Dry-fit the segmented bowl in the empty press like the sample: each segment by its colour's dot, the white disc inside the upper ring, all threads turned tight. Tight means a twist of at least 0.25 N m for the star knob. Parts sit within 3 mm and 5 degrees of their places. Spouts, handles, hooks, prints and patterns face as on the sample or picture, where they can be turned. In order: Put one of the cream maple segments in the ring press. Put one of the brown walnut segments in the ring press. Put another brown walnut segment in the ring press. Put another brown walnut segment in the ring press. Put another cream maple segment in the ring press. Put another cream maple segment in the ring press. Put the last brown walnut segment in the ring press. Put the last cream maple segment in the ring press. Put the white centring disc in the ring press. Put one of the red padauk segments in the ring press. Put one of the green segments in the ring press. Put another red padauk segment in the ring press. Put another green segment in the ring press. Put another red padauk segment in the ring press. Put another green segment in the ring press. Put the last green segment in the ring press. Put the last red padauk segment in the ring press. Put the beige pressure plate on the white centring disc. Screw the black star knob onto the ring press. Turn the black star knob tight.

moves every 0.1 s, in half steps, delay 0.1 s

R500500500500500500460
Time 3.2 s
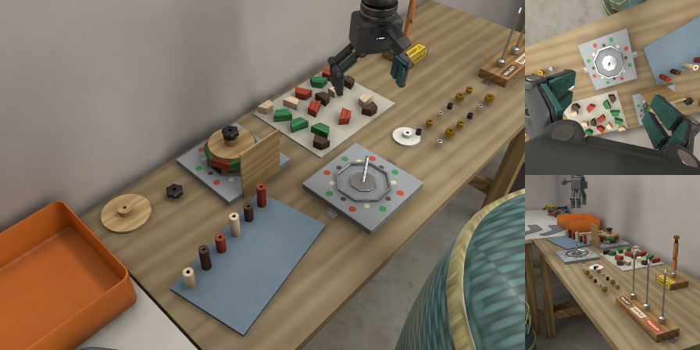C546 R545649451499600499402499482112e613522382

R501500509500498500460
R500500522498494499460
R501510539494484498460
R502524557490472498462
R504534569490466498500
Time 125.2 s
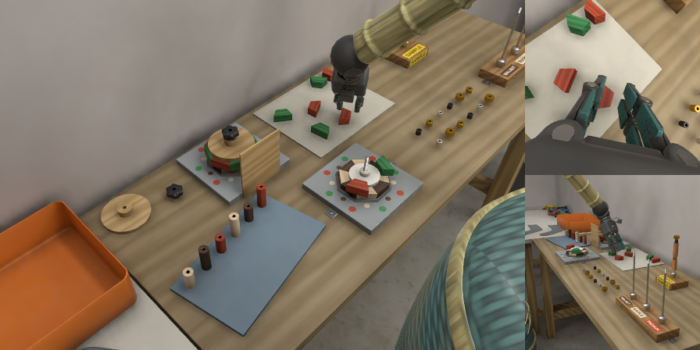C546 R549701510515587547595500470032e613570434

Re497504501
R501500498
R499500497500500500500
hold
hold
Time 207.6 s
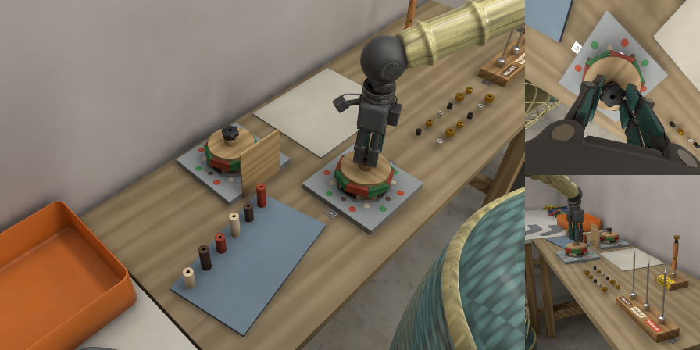C546 R550690448500600500543500590036e663593453

R498500499500598500500
R498500499500606500500e494488498
R498500499502606501500
R498500499502606501500e495484496
R498500499500608500500
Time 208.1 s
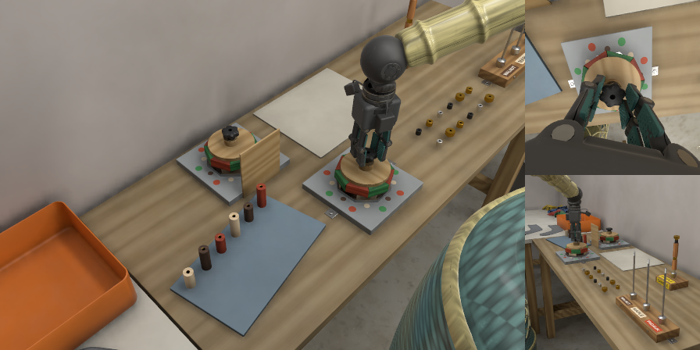C546 R550690448500600500598500521036e661589452

R498500499500608500500e495484496
R498500499502606501500
R498500499502606501500e493482495
R498500499502606501500
R498500499502606501500e492482494
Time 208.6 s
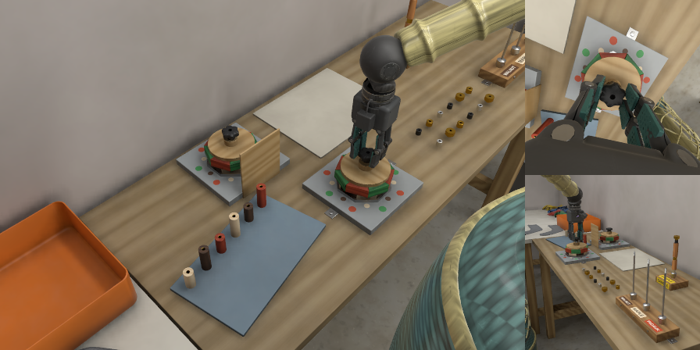C546 R550690448500600500571500429036e659584451

R498500499502606501500
R498500499502606501500e490478493
R498500499502606501500
R498500499502606501500e488476493
R498500499502606501500
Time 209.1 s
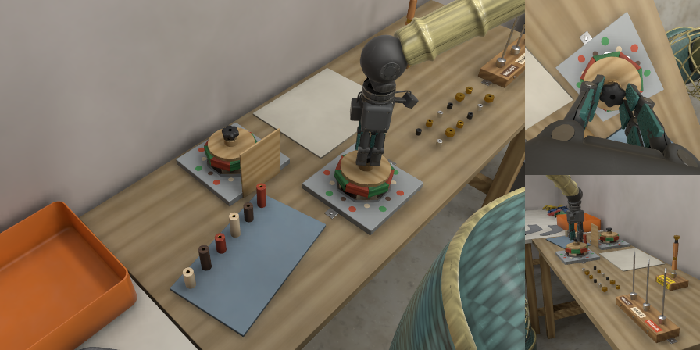C546 R550690448500600499480499402036e657578449

R498500499502606501500e485474489
R500500500503606499500e485474489
R500500500501606498500
R500500500500606500500e477464488
R500500500503606499500e477466488
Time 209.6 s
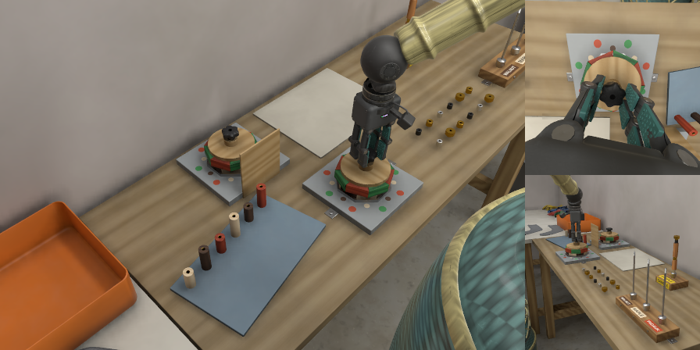C546 R550690448499600499407499463036e653571446

R500498500501606498500
R500498500500606500500e473462482
R500498500501608498500e470460483
R500498500501606498500
R500498500502600501500e465458479
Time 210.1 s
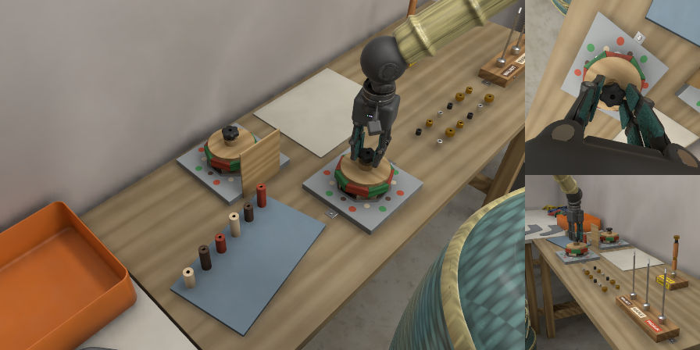C546 R550690448500600500418500557036e646562442

R500498500503562499500
hold
hold
R500498500500500500500
hold
hold
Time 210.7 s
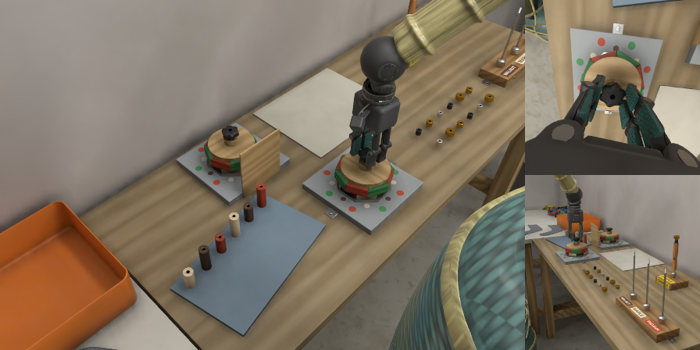C546 R550690448500600500445500583036e642556439

hold
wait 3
R500498500500478500511
R500498500500452500500e518520510
R500500500500426500500e526532515
R501500498500406500500e531538520
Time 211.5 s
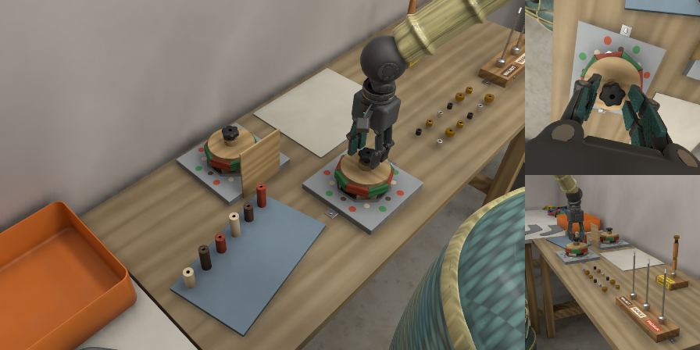C546 R550690448500600500427500568047e643558440

R498500499500398500500e529540519
R500500500501396498500e525538517
R500500500501396498500
R499500497500396500500e524534515
R499500497498396499500
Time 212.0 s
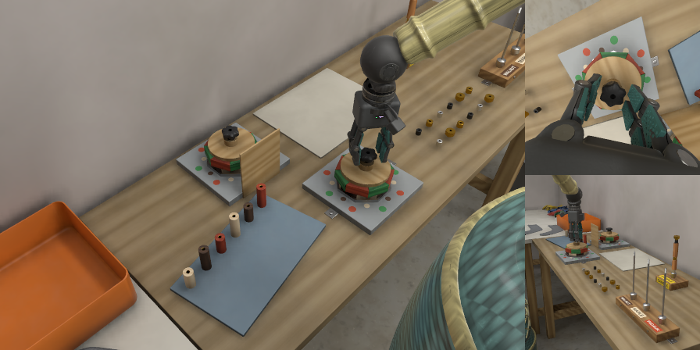C546 R550690448500600500402500480047e650567445

R500500500498398499500e519530512
R498500499500398500500e519532512
R498500499500396500500
R498500499500396500500e513526510
R498500499500396500500
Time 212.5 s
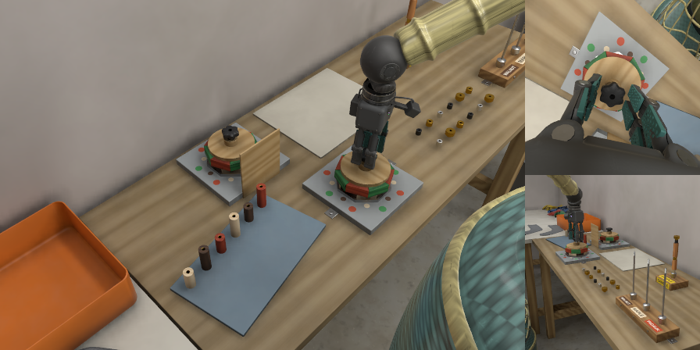C546 R550690448500600500461500408047e655576448

R499500497500396500500e514526508
R501500498500396500500
R500500500500396500500e512524507
R498500499500398500500
R498500499501396498500e508522508
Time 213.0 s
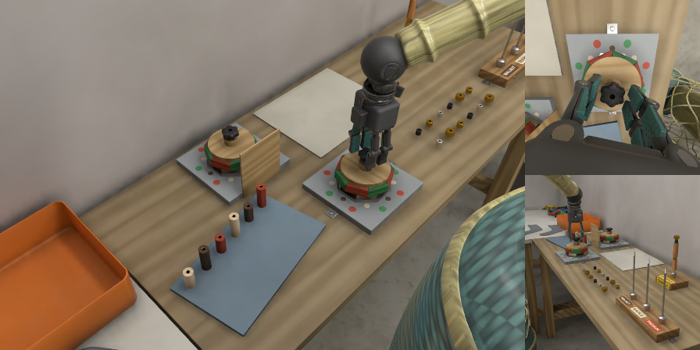C546 R550690448500600500554500416047e658582450

R500500500501398498500
R501500498500398500500e509520504
R500498500500396500500
R498500499500396500500e508518506
R498500499500396500500
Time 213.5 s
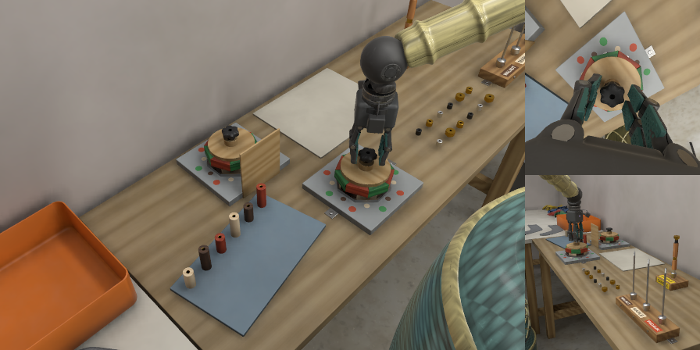C546 R550690448500600500600500496047e660587452

R499500497498398499500e507518505
R498498499500396500500
R500500500500396500500e507516503
R501500498500404500500
R498500499500438500500
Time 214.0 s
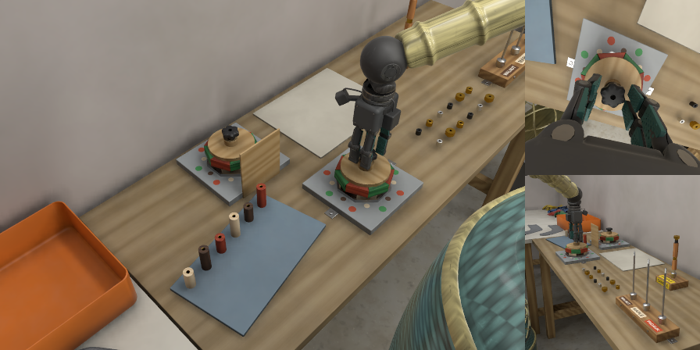C546 R550690448500600500560500580047e662591453

hold
hold
hold
R501500498500500500479
hold
R500498500
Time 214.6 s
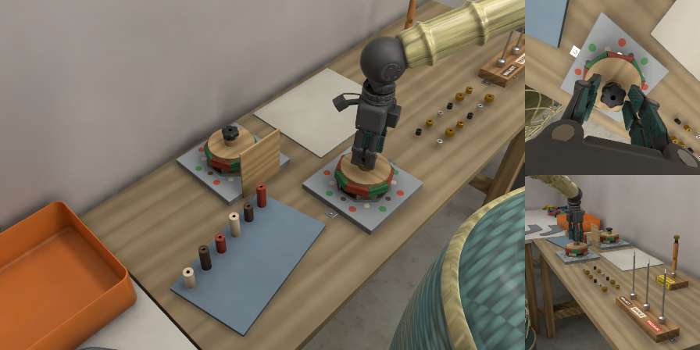C546 R550690448500600500545500589047e662592453

hold
R499498497500504500500
R499498497500526500500e500500500
R499498497500552500500
R499498497500578500500e496494498
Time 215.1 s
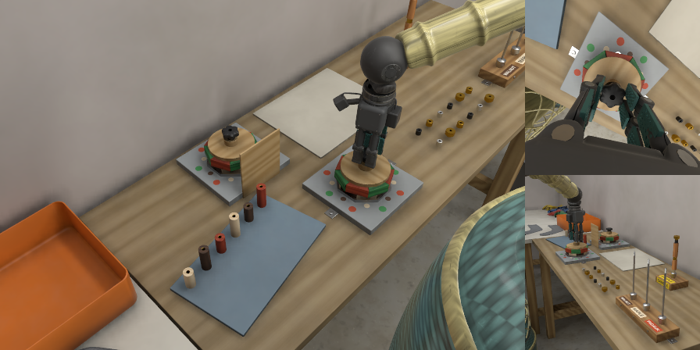C546 R550691448500600500551500586036e662592453

R499498497500594500500
R499498497500600500500e494488498
R499498497500602500500
R499498497500602500500e495486496
R499498497500600500500
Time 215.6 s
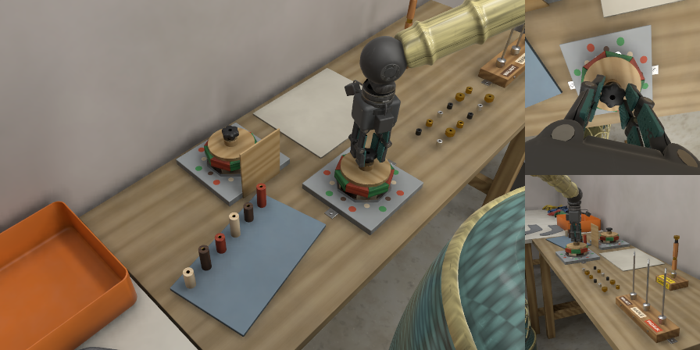C546 R550691448500600500598500519036e661589452

R499498497502602501500e495484496
R499498497502604501500
R499498497502606501500e493482495
R499498497502608501500
R498498499502606501500e494480493
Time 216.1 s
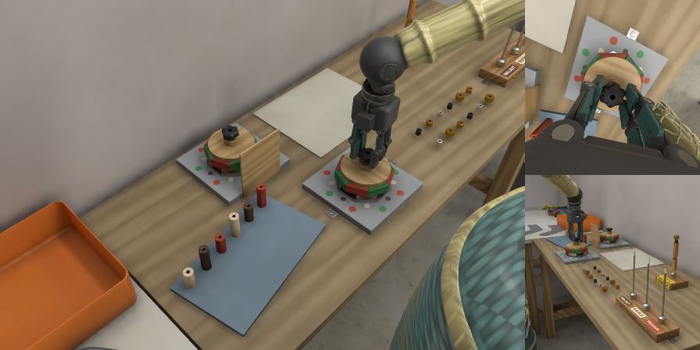C546 R550691448500600500572500430036e659584451

R498498499502606501500
R498498499502606501500e492478492
R498498499502608501500
R498498499502608501500e489474491
R498498499502606501500e489476491
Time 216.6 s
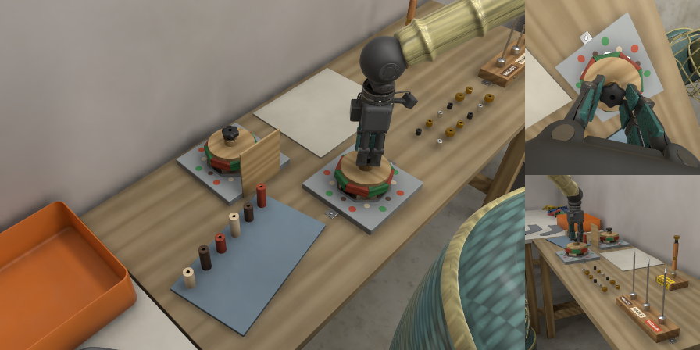C546 R550691448500600499480499402036e656578449

R500498500502604501500e487474490
R500498500503606499500e485468489
R500498500503606499500
R500498500503608499500e479466487
R500498500503608499500
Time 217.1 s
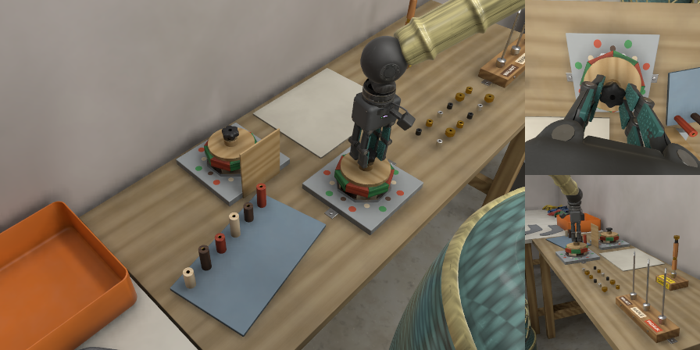C546 R550691448499600499408499462036e653571446

R500498500503606499500e474464485
R500498500501606498500
R500498500500608500500e469460480
R500498500500606500500e467458480
R500498500501582498500e474468485
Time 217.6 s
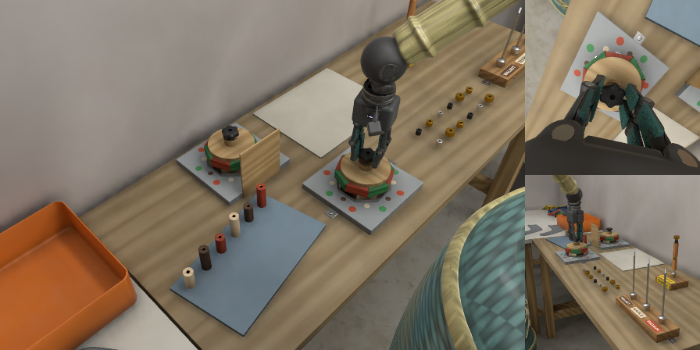C546 R550691448499600500418500557036e646562442

R500498500501540498500
R500498500500512500500
hold
hold
R500500500
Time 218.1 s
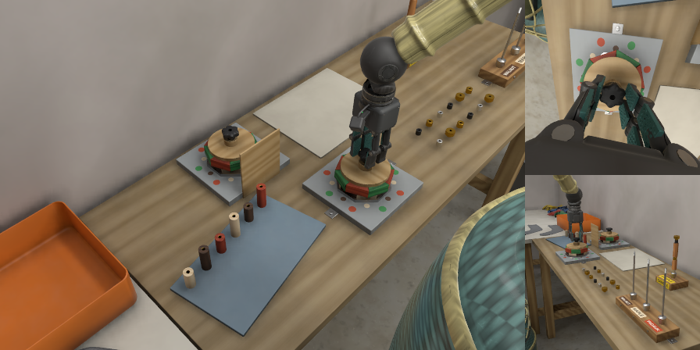C546 R550691448500600500445500584036e642558440

hold
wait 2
R500498500500476500511
R500498500500450500500e518520510
R500498500500426500500e526530515
R500500500501408498500e527536518
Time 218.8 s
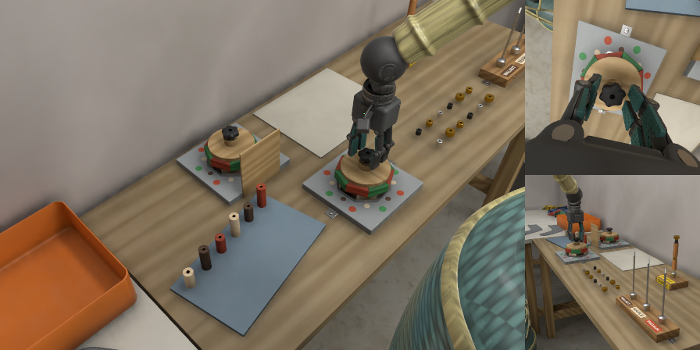C546 R550691448500600500427500568047e644559441

R501500498501398498500
R498500499500396500500e525538517
R498500499500396500500
R500502500500396500500e520536515
R498500499500396500500e521536513
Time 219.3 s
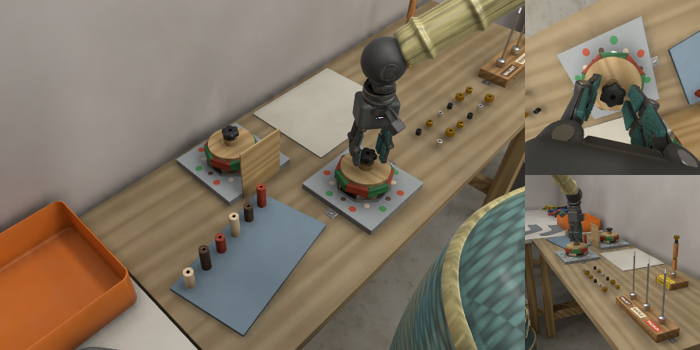C546 R550691448500600500402500480047e651569445

R499500497499396497500e518536514
R498498499501396498500
R498500499500396500500
R501500498500396500500e517524507
R501500498498396499500e513530510
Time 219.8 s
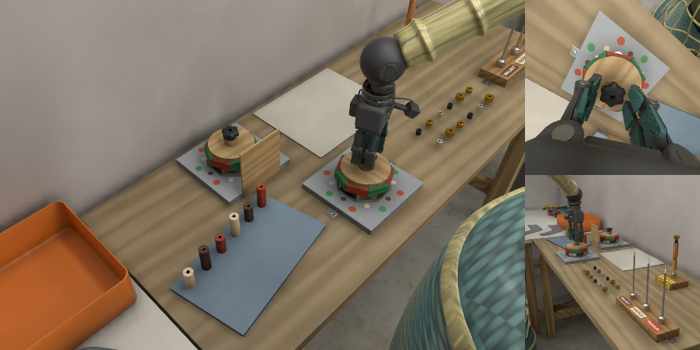C546 R550691448500600500461500408047e655576448

R500500500498396499500
R498500499500396500500e510522507
R498498499500396500500
R499500497500396500500e510522507
R498500499500396500500
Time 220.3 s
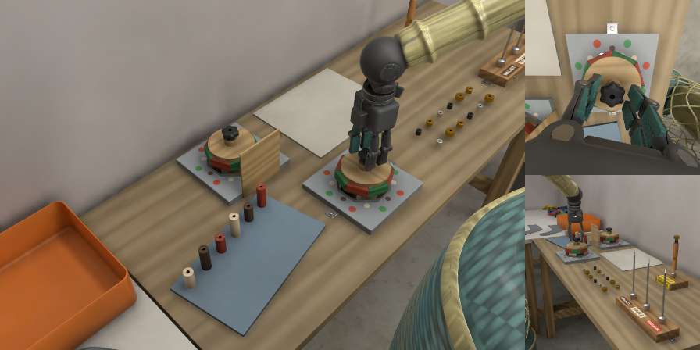C546 R550690448500600500554500416047e658583450

R500500500500396500500e508522506
R500500500500396500500
R501500498500396500500e508520506
R498500499500396500500
R498500499500398500500e505518504
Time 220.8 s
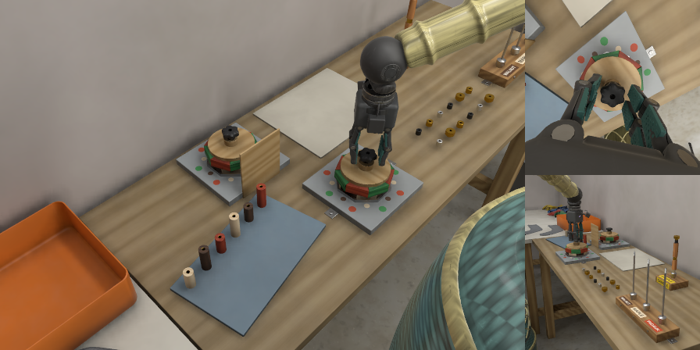C546 R550691448500600500600500497047e661588452

R498500499500396500500
R501498498500394500500e507516503
R501498498500396500500
R498500499500404500500e505516504
R498500499500440500500
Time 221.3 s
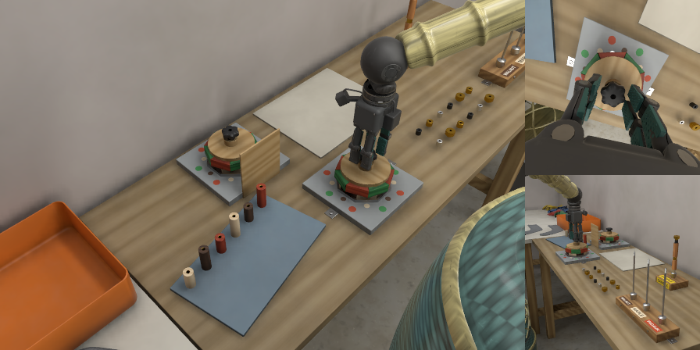C546 R550691448500600500560500580047e662592453

R500500500500478500500
hold
hold
R498500499500500500479
hold
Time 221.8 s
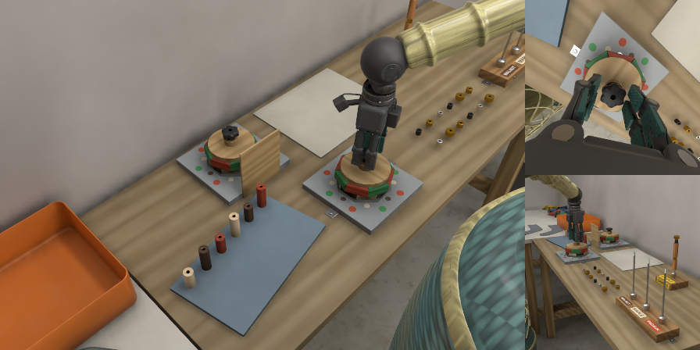C546 R550691448500600500544500590047e663593453

hold
hold
R499500497500504500500
R499500497500526500500
R499500497500552500500
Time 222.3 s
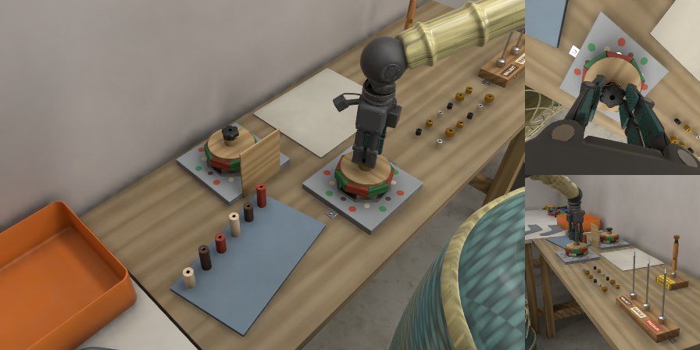C546 R550691448500600500547500588036e663593453

R499500497500578500500e496492498
R499500497500594500500
R499500497500602500500e494488498
R499500497500604500500
R499500497500604500500e495486496
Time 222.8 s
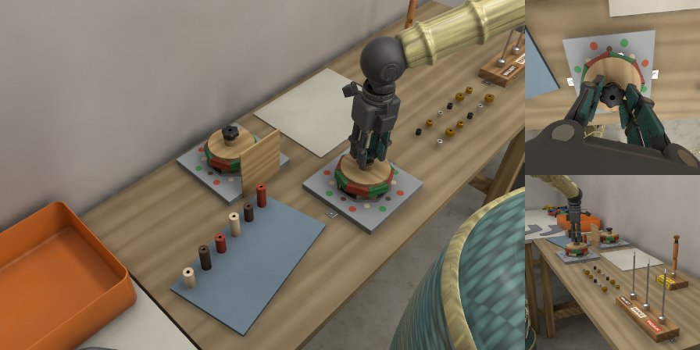C546 R550691448500600500596500528036e661590453

R499500497500604500500
R499500497500606500500e493484497
R499500497500604500500
R497500497500602500500e493484497
R497500497502604501500
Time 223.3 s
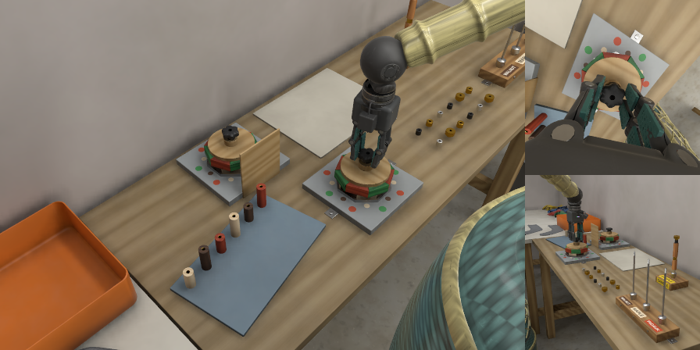C546 R550691448500600500578500437036e660586451

R497500497502604501500e493482495
R499500497502604501500
R498500499502604501500e492480494
R498500499502602501500
R498500499502602501500e488476493
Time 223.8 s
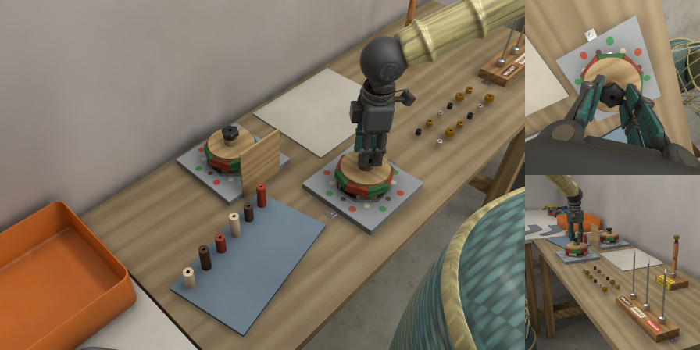C546 R550691448500600499493499400036e657581450

R498500499502604501500
R498500499502606501500e487476490
R498500499502604501500
R498500499502602501500e487474490
R498500499503604499500
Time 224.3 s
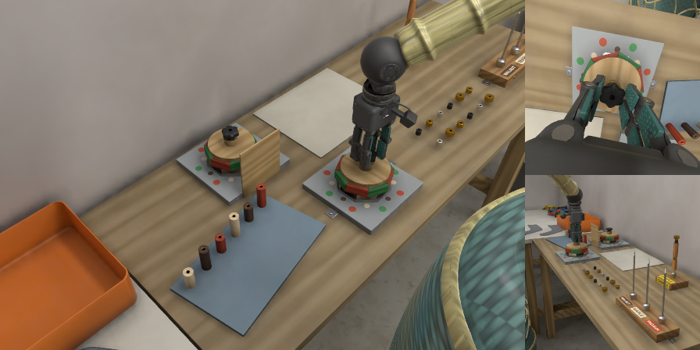C546 R550691448500600499414499449036e654574447

R500500500503604499500e479468489
R499500502503604499500
R499500502503602499500e476466485
R499500502503602499500
R500500500501604498500e470460483
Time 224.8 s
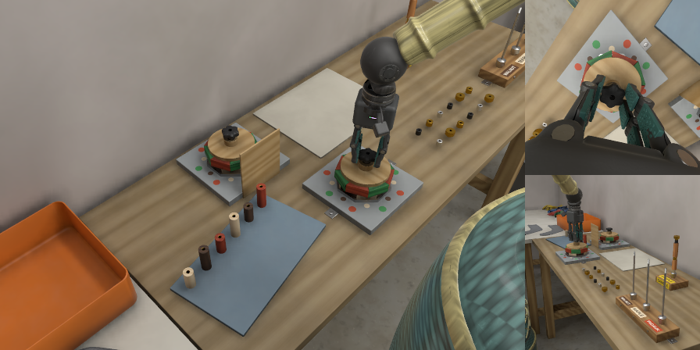C546 R550691448499600500409500541036e649566444

R502500501501598498500
R502500501501560498500e481474488
hold
hold
hold
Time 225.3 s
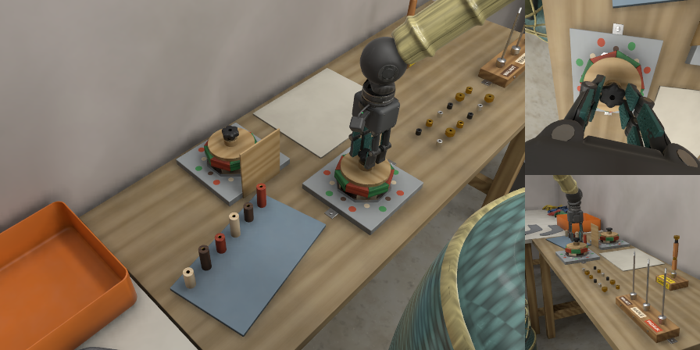C546 R550691448500600500445500583036e644559441

R500500500500500500500
hold
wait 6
R500500500500478500511
R502500501501452498500e516518509
R502500501500424500500
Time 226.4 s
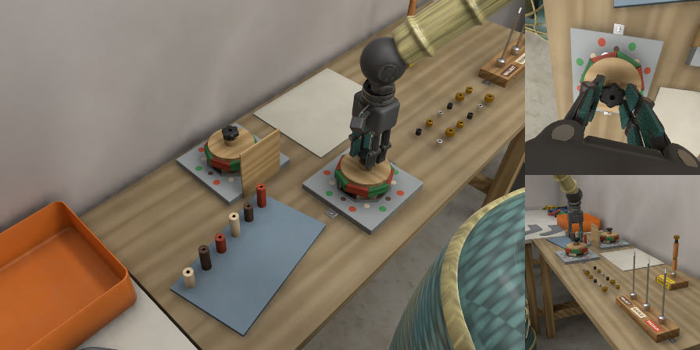C546 R550691448500600500440500580041e644559441

R500500500500406500500e528536516
R498500499500398500500e527538518
R498500499500396500500e523536516
R498500499500398500500e520532515
R499500497500398500500e519532512
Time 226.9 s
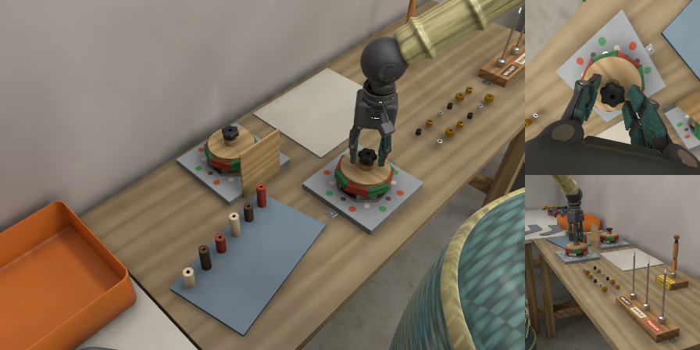C546 R550691448500600500400500508047e651568445

R499500497501396498500e516532513
R498500499500396500500
R500498500500396500500e516526509
R500500500500396500500
R500500500500396500500e512526507
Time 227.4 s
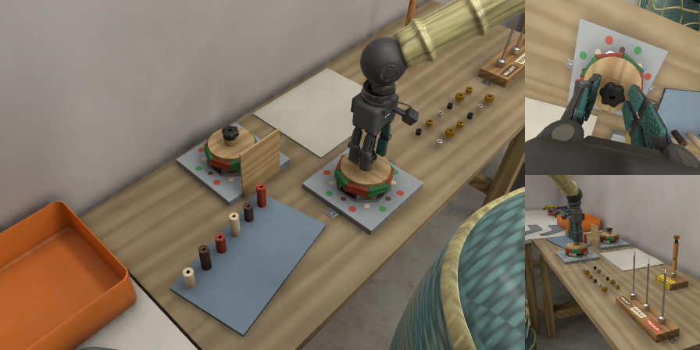C546 R550691448500600500436500423047e655576448

R498500499501396498500e511526509
R499500497501396498500
R498500499500396500500e510522507
R498500499498398499500
R500500500498396499500e510522507
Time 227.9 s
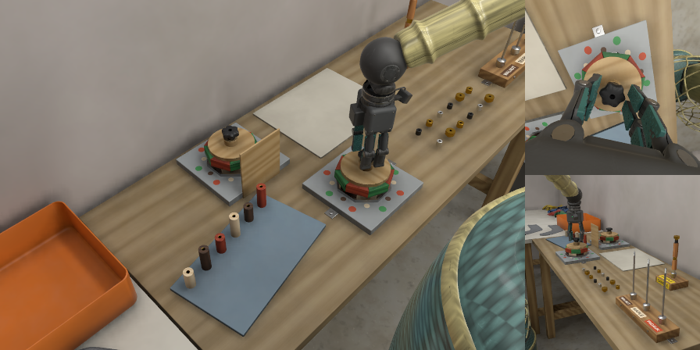C546 R550691448500600500527500404047e658582450

R500498500500396500500
R499500497500396500500e510522507
R499500497500398500500
R500500500500396500500e509516504
R498500499500394500500e507518505
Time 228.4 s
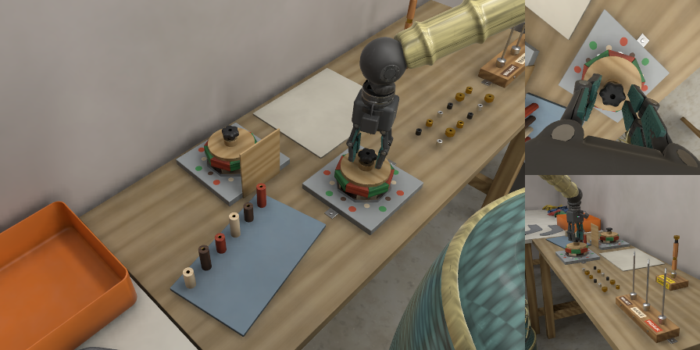C546 R550691448500600500595500468047e660588452

R499500497500396500500
R500500500500398500500e507516503
R500498500500398500500
R500500500500396500500e505516504
R498500499500402500500
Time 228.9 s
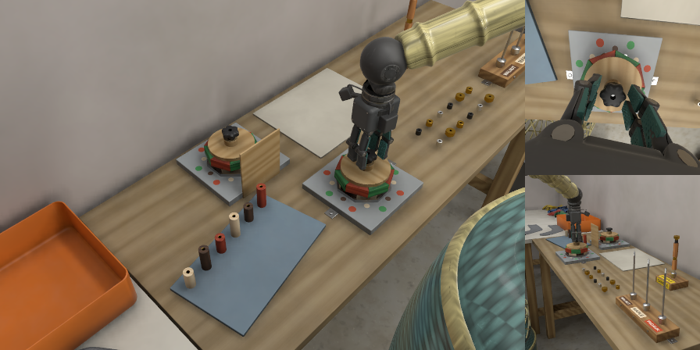C546 R550691448500600500580500560047e662592453

R498500499500440500500
hold
R501500498500496500500
hold
hold
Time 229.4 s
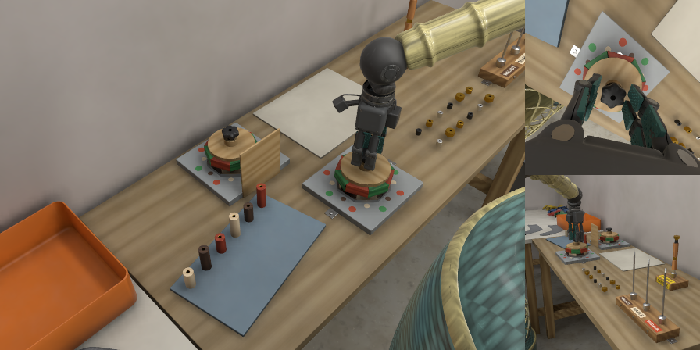C546 R550691448500600500544500590047e662593453

R498498499500502500479
hold
hold
R499500497
R499500497500504500500
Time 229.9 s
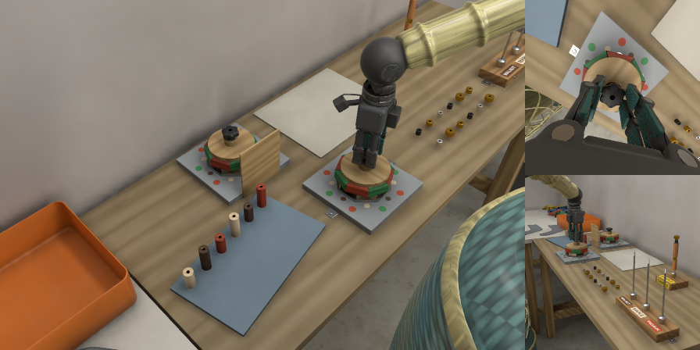C546 R550691448500600500545500590036e662593453

R499500497500524500500e500502500
R499500497500550500500
R499500497500578500500e496494498
R499500497500596500500
R499500497500604500500e494488498
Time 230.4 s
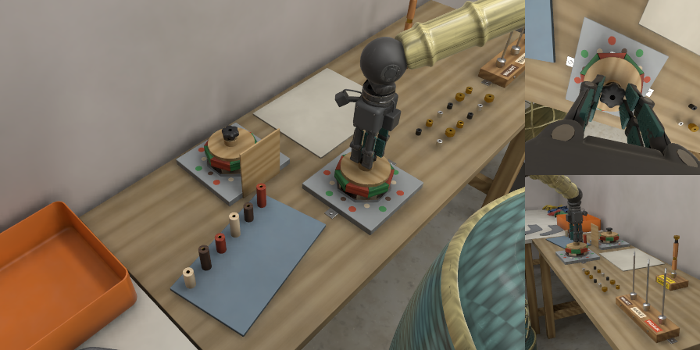C546 R550691448500600500572500569036e662592453

R499500497500604500500
R499500497500604500500e493486497
R499500497500602500500
R499500497500604500500e493486497
R499500497500604500500
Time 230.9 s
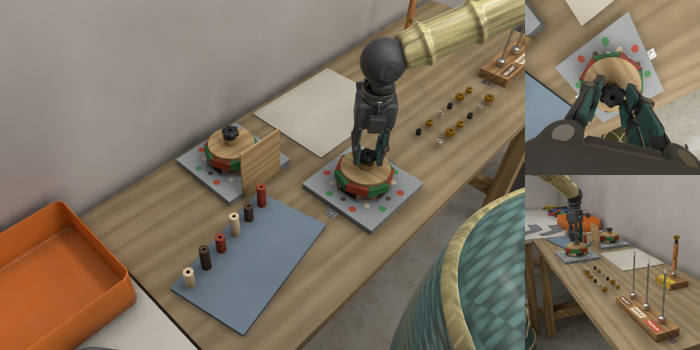C546 R550691448500600500598500481036e661588452

R499500497502604501500e491484496
R499500497502604501500
R499500497502602501500e493482495
R499500497502604501500
R499500497502602501500e492482494
